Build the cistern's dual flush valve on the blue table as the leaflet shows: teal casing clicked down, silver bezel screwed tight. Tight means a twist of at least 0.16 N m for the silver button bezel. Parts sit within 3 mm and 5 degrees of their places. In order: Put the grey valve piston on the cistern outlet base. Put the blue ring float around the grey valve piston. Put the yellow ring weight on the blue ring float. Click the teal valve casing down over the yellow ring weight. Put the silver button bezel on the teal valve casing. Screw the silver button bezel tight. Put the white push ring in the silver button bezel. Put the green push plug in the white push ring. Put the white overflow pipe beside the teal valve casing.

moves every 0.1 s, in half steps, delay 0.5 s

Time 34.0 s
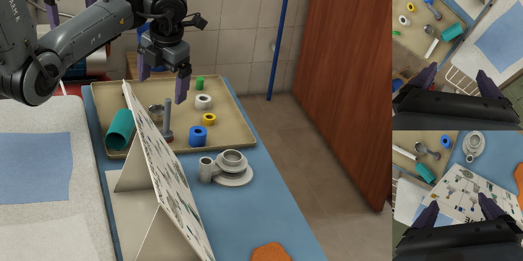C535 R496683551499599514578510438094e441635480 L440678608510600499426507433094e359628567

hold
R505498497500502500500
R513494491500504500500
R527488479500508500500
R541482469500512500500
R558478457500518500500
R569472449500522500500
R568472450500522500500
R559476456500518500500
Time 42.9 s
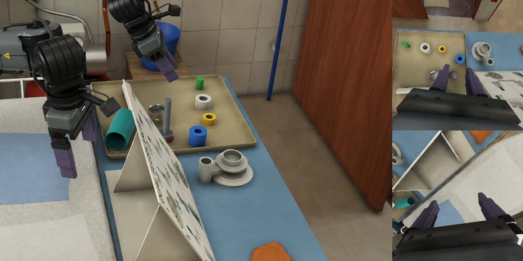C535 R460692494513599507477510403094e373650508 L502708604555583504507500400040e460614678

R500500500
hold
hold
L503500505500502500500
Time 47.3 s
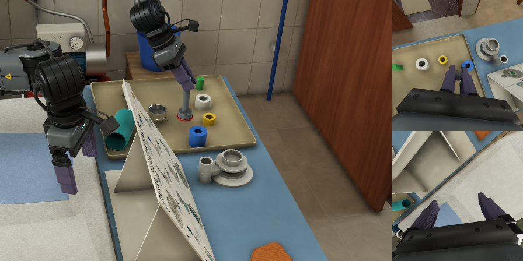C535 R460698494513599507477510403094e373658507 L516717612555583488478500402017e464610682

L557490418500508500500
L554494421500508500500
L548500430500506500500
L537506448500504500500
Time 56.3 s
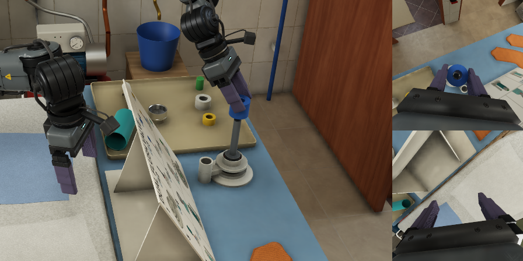C535 R460698494513599507477510403094e373658506 L544705573554582481466500406046e474629656

L499506498
L499508498
L500508500
L500510500
L500512500
L500508500
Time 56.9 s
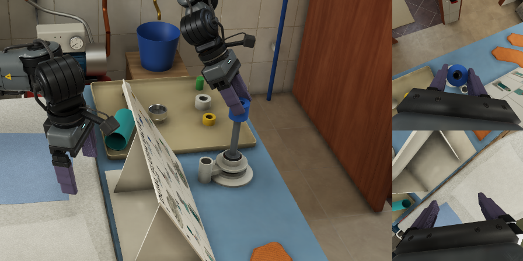C535 R460698494513599507477510403094e373659507 L544706573554582481466500406046e474630656

hold
hold
L500510500e492508499
L500524500
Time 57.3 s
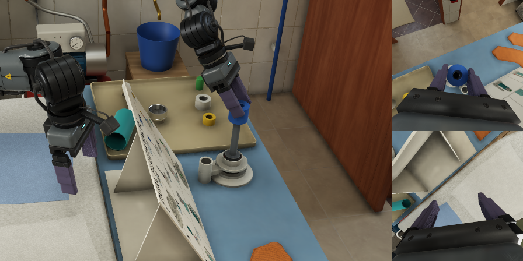C535 R460698494513599507477510403094e373659507 L544708572554582481466500406046e474630655

L497542500
L500556500499500498500
L500566500
L500570500
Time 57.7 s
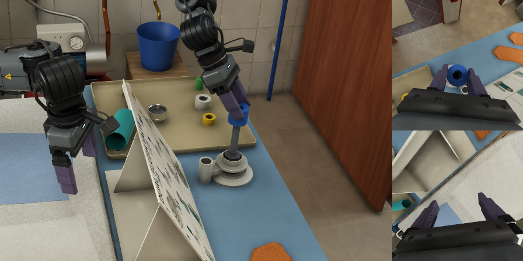C535 R460698494513599507477510403094e373658507 L544709573554582481466500406046e473631655

L500562500
L498550501
L498534501
L500518500500500500520
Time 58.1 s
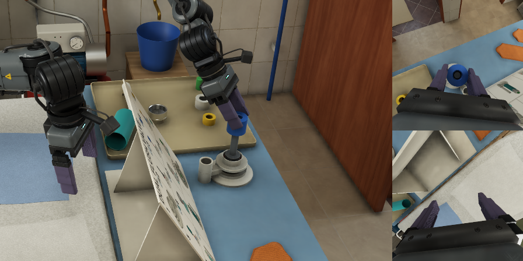C535 R460698494513599507477510403094e373658507 L544721573554582480466500406046e472635651

L502506499
hold
hold
hold
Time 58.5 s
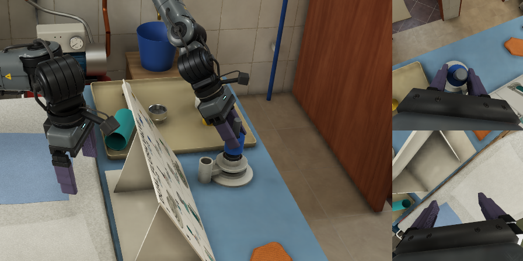C535 R460698494513599507477510403094e373658507 L544733573554582480466500406046e470639646

L500500500
hold
hold
L500490500
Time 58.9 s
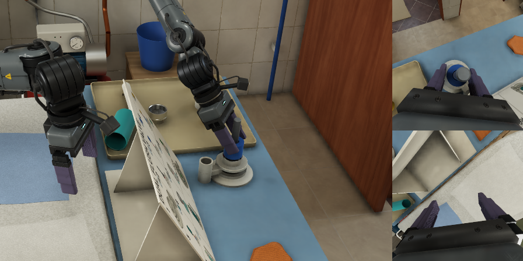C535 R460698494513599507477510403094e373658507 L544734573554582480466500406066e470639645

L500476500
L500454500500502500500
L500436500500504500500
L501420502500506500500
L500414503501508502500
L496428515501508502500
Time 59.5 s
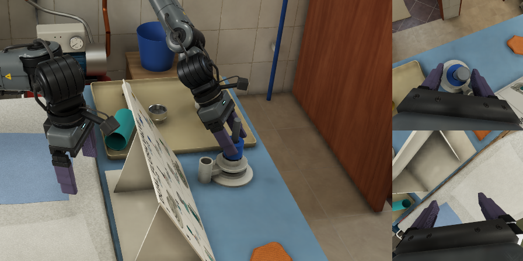C535 R460698494513599507477510403094e373658507 L544731573555581480466500406066e471638647

L493450529500508500500
L488482550500510500500
L484508565498510501492
L482530579498510501500
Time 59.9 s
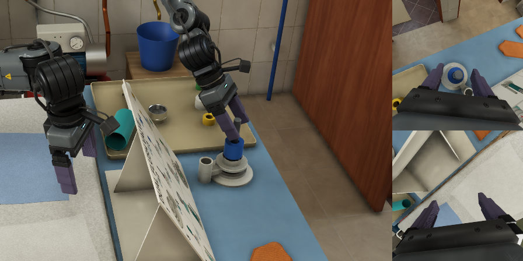C535 R460698494513599507477510403094e373658507 L544714573554582478462500407066e473631655

L481542584500510500500
L479546588500508500500
L479546588500508500500
L480546587499508498500
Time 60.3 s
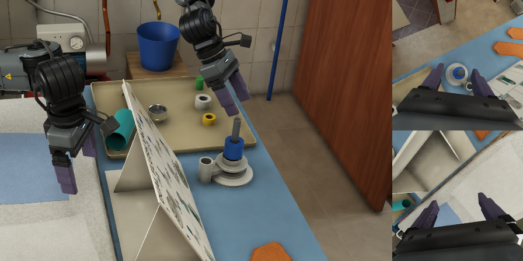C535 R460698494513599507477510403094e373658507 L541709583552582474456500410066e472623665

L480546587499508498500
L480550583500510500500
L483552573500510500500
L486556556499508498500
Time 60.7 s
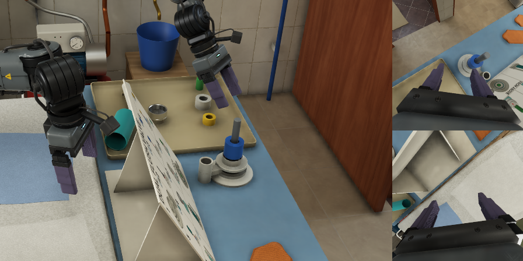C535 R460698494513599508477510403094e373658507 L537717599550582471451499413058e469616675

L489556540500506497500
L493548522502504499500
L499536508
L501520502
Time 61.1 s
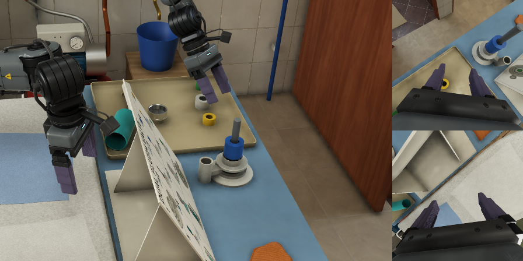C535 R460698494513599508477510403094e373658507 L532728618548581467445499417058e466614678

L500508500
hold
hold
L499500498
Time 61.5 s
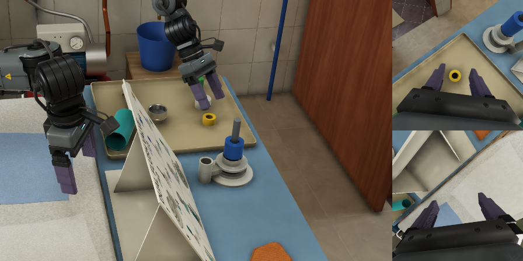C535 R460698494513599507477510403094e373658507 L530740625547581465441500419058e463621676

hold
L500502500
L500510500
L499518498
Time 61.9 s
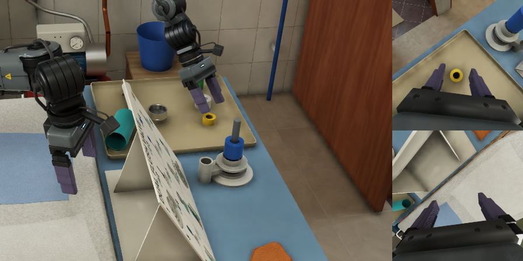C535 R460698494513599507477510403094e373658507 L530741625548581466441500419058e463622675

L499532498
L500540500500502500460
L499536498498502501460
L500524500500500500460
L501512502
hold
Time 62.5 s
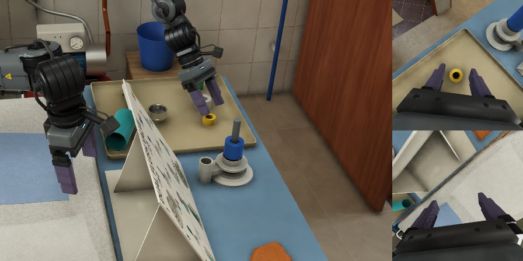C535 R460698494513599507477510403094e373658507 L530745625547581466441500419058e462626673

L500500500500500500460
L500500500500500500464
hold
hold
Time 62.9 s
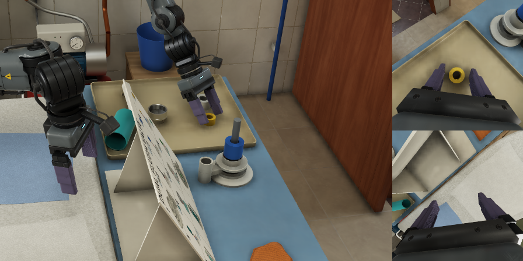C535 R460698494513599507477510403094e373658507 L530751625547581465441500420055e461630669

hold
hold
hold
L500488500
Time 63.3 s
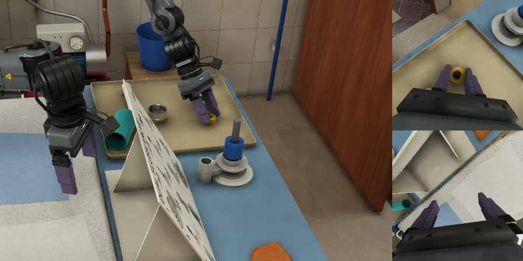C535 R460698494513599507477510403094e373658507 L530751625547581465441500420035e461631669

L500474497500498500500
L505458489500496500500
L506446474498496501500
L512434455500494500500
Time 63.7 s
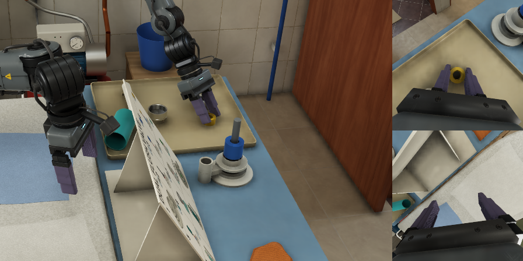C535 R460698494513599507477510403094e373658507 L530751625547581465441500420035e461631669

L516430440501490502500e512472514
L518430429500490500500
L517432422500490500500
L520432420500490500500
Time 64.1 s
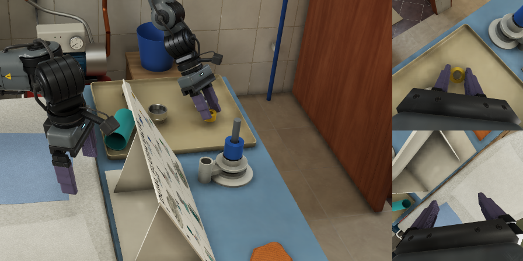C535 R460698494513599507477510403094e373658507 L531744623548581466442500418035e463624673

L521434419500490500500
L520434420500490500500
L518434421500490500500
L518436421498488501500
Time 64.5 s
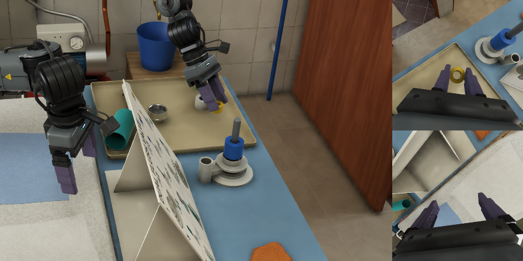C535 R460698494513599507477510403094e373659506 L535727607550581470449500414035e466620675

L519440423500488500500
L516458432500490500500
L513484445500492500500
L508510465500492500500
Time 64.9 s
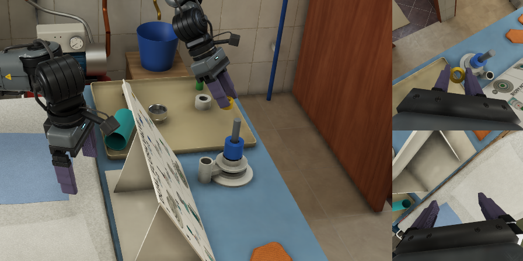C535 R460698494513599507477510403094e373659506 L539714592552581474455500411035e470621670

L503526481500494500500
L501528492
L500520497500498500500
L500510500
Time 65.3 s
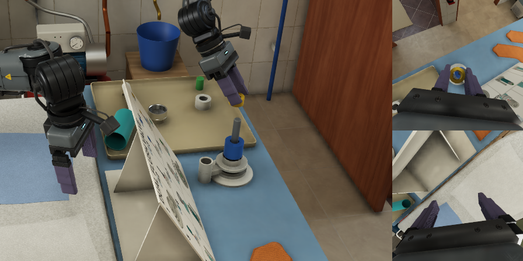C535 R460698494513599507477510403094e373659506 L543703575554581478463500407035e474627660

hold
hold
hold
hold
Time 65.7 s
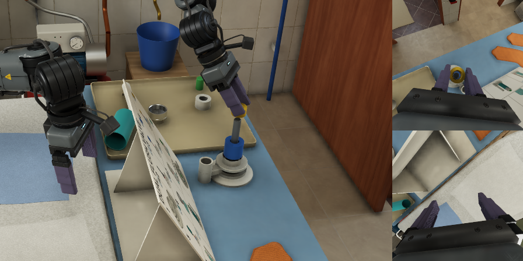C535 R460698494513599507477510403094e373659506 L544708572555581480466500406035e473631656

L500502500
L500506500
L500510500
L500510500
L500510500
L500510500
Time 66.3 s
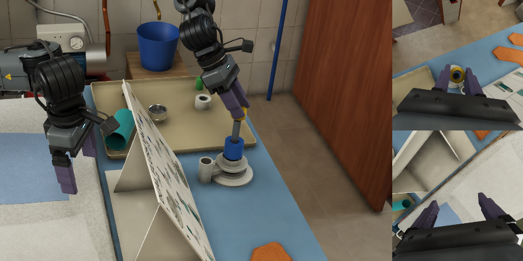C535 R460698494513599507477510403094e373659506 L544709573555581480466500406035e473631656

L500508500
hold
hold
hold
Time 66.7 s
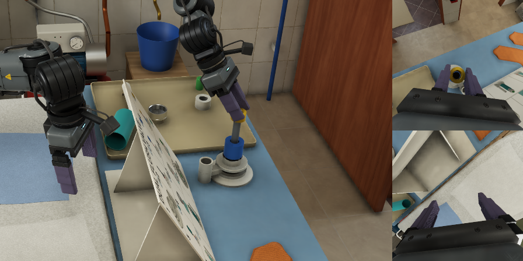C535 R460698494513599507477510403094e373659506 L544711573555581480466500406035e473631655

L499510498
L499520498
L499536498499500498500
L501548502500500497500
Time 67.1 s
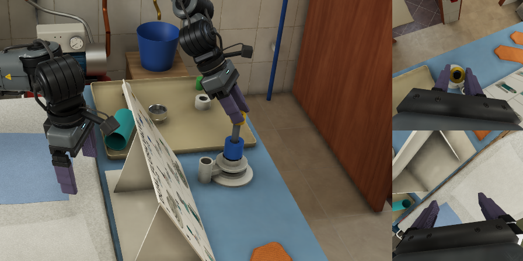C535 R460698494513599507477510403094e373659506 L544712573555581480466500406035e473632655

L498550501
L500544500
L500530500
L500516500500500500520
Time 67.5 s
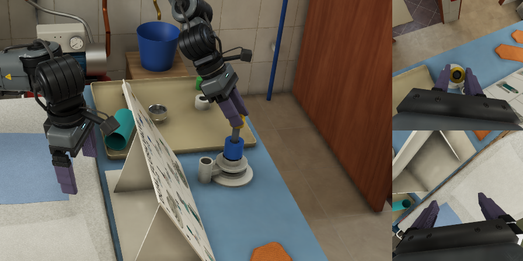C535 R460698494513599507477510403094e373659506 L544717572555581480466500406035e472633653

hold
hold
hold
hold
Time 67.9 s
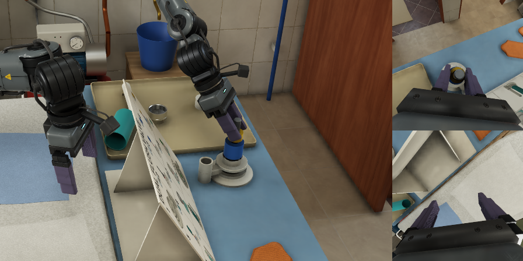C535 R460698494513599507477510403094e373659506 L544726572556581480466500406035e471637649

hold
hold
hold
L500490500498498501500
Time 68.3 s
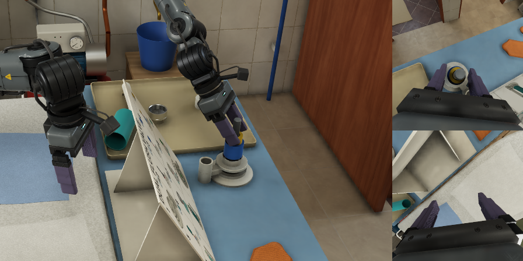C535 R460698494513599507477510403094e373659506 L544727572556581480466500406055e471637649

L500476500497496502500
L500460500490492507500
L496446501484486511500
L490442502477480519500
L480450507470474523500
L463470514470470526500
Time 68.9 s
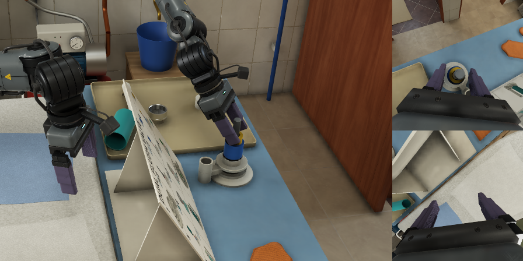C535 R460698494513599507477510403094e373659506 L544723572555581480468498405055e472636650

L447492522471470528500e469500536
L437512529470470531500
L431524534471468532520
L429526535474468533500
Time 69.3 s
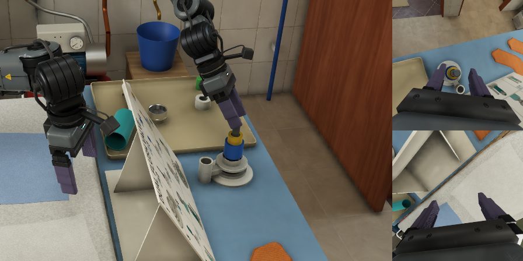C535 R460698494513599507477510403094e373659506 L540712574547584472487476404055e470633657

L429526535474468533500
L428526536477468533500
L428526536478468535500
L429526535479468537500
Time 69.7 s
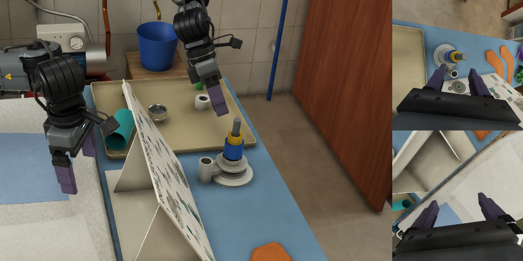C535 R460698494513599508477510403094e373658507 L526715580535586463518455412055e462632666

L428526536482468537500
L426526534483468539500e454500525
L426526534483468539500
L426526537486468539500
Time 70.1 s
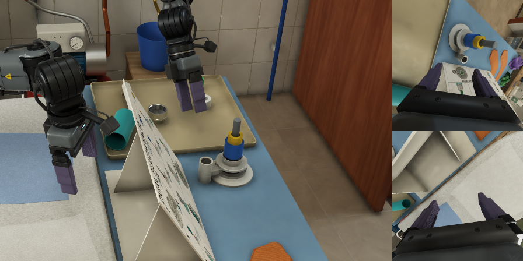C535 R460698494513599508477510403094e373658507 L512719587525586456546450427075e454631674

L426524537489470540500
L428524536490470541500
L429526535490470541500
L437528532492474537500
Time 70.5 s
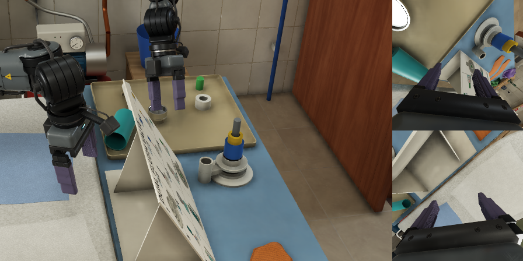C535 R460698494513599508477510403094e373659507 L496725594512585448576458449075e444630680

L448530527496478532500
L465526517497484524500
L477522509498492514500
L491514504499496506500
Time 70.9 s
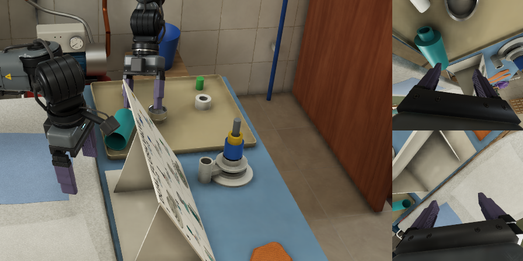C535 R460698494513599507477510403094e373659507 L479731602499582442594482472075e435630683

L497506502
L501502502
hold
hold
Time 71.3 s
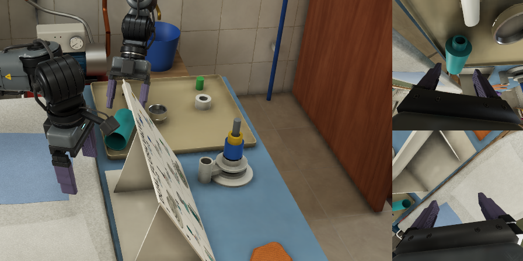C535 R460698494513599507477510403094e373658507 L470737606491579439599499485075e432632682

L500506500
L500514500
L500528497
L500538497501502502500
L499542498
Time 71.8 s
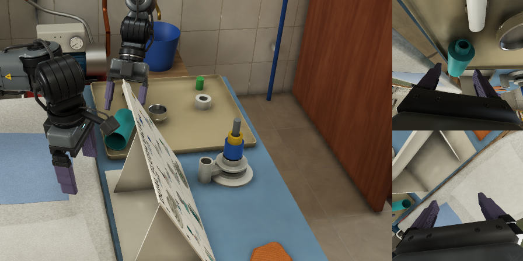C535 R460698494513599507477510403094e373659507 L470737606492579439599500486075e432632682

L500540500500500500460
L498530501500500500460
L498518501500500500460
L501508502
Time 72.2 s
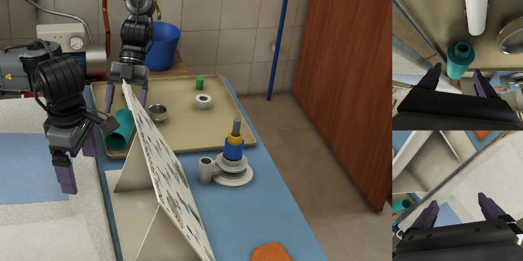C535 R460698494513599507477510403094e373659507 L470743606491579439599500485075e433636679

L501504502500500500460
L500502500500500500490
L500502500502500499490
L500502500502500499490
